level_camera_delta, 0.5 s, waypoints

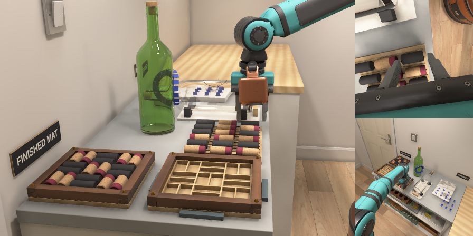R 193 358 1072, 1 100 0, 98 -1 -18, 57. Camera 405, -1 32 95, 100 3 0

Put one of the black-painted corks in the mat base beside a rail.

R500507500500500500500
